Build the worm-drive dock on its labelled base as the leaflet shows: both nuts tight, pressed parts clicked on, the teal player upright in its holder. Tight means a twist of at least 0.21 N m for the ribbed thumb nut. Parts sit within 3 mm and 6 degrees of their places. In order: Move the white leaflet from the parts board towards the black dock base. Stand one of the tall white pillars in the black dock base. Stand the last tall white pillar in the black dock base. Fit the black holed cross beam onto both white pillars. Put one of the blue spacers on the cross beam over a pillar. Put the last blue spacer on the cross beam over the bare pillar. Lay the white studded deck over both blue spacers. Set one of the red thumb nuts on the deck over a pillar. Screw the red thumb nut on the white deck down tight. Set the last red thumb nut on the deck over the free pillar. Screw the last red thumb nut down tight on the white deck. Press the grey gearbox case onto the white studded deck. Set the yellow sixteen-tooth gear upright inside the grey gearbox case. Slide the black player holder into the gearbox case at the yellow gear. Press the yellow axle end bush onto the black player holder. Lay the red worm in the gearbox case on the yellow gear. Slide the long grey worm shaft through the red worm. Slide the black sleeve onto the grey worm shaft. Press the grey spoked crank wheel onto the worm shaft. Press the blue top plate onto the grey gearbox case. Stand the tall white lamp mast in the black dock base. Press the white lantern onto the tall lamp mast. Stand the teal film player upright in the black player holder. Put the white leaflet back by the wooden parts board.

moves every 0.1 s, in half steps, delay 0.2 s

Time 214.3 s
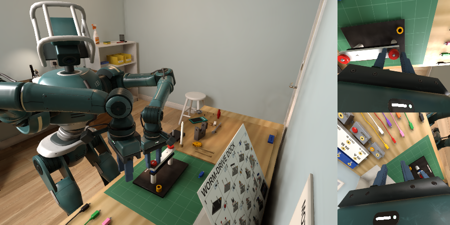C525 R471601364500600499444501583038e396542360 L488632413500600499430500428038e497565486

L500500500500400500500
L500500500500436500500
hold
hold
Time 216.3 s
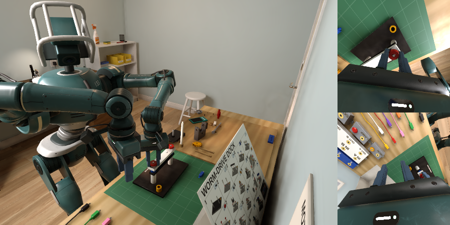C525 R471601364500600499444501583038e396542360 L488632412500600500401500488026e498568486

L500498500500610500500
L502498501500610500500
L502498501500608500500
L502498501500608500500
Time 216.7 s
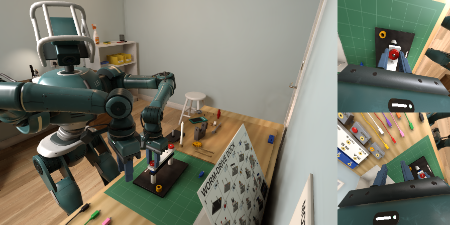C525 R471601364500600499444501583038e396542360 L488633413500600500425500566026e499570486

L500498500501610498500
L500498500501610498500e499498497
L500498500502608501500
L500498500502608501500
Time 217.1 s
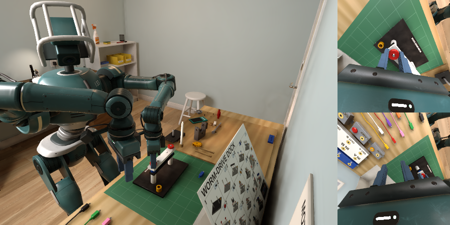C525 R471601364500600499444501583038e396542360 L488633413500600500498500600026e499572487

L500498500500610500500
L500498500500610500500
L500498500501602498512
L500498500501564498500
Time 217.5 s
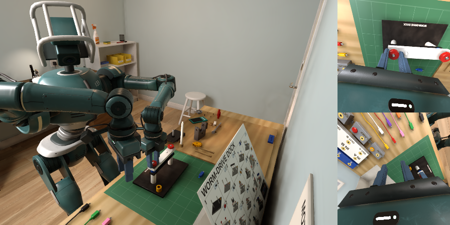C525 R471601364500600499444501583038e396542360 L488633413500600500572500569026e499573487

L500498500500522500500
hold
hold
hold
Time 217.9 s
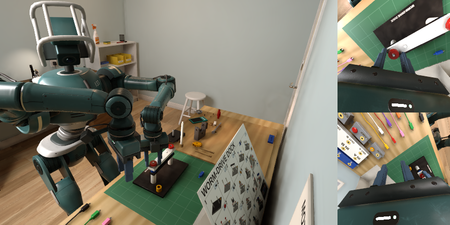C525 R471601364500600499444501583038e396542360 L488632413501600500596499527038e499574487

L500500500500454500500
L500500500500408500500
L500500500500392500500e497486497
L500500500500392500500
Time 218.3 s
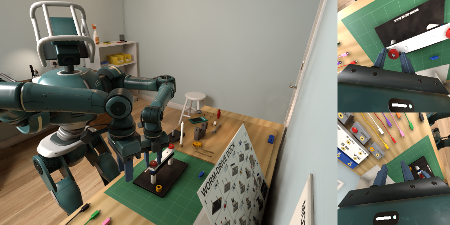C525 R471601364500600499444501583038e396542360 L488632413500600500587500549038e499574487

L500500500500390500500
L500500500500390500500
L500500500500390500500
L500500500498392499500
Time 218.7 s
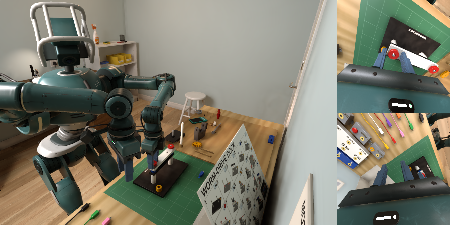C525 R471601364500600499444501583038e396542360 L488632413500600500512500599038e499572486

L500500500498392499500
L500500500500390500500
L500500500500390500500
L500500500500392500500
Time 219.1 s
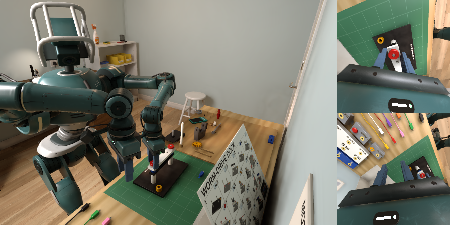C525 R471601364500600499444501583038e396542360 L488632413501600500443500582038e499571486

L500500500500392500500e497486501
L500500500498390499500
L500500500498390499500
L500500500500392500500
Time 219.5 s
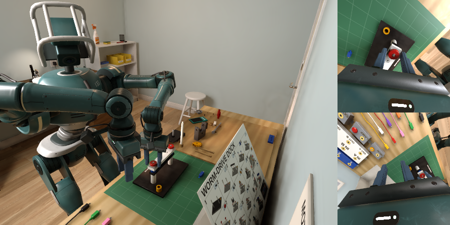C525 R471601364500600499444501583038e396542360 L488632413501600500400501503038e498568486

L500500500500392500500
L500500500500390500500
L500500500500390500500
L500500500500390500500e494482498
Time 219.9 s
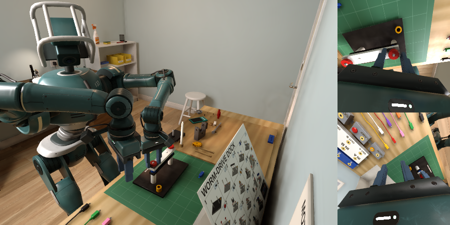C525 R471601364500600499444501583038e396542360 L488632413500600500430500428038e498566486

L500500500500392500500
L500498500500400500500
L500500500500436500500
hold
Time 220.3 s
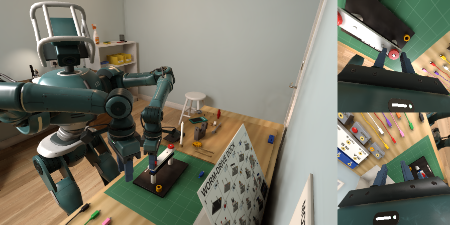C525 R471601364500600499444501583038e396542360 L488632413500600500503500400038e496563485

hold
L500500500500500500483
hold
hold
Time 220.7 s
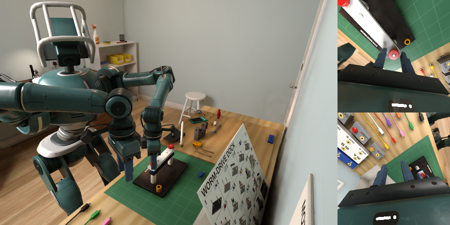C525 R471601364500600499444501583038e396542360 L488632413500600500514500401034e496563485

hold
L502500501500508500500
L500500500500546500492
L500500500500588500500
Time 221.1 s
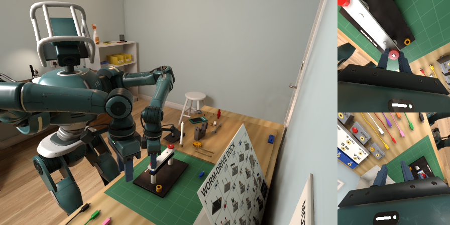C525 R471601364500600499444501583038e396542360 L488632413500600500511500401027e496563485

L500500500500606500500
L500500500500608500500
L500500500500610500500
L500500500500610500500
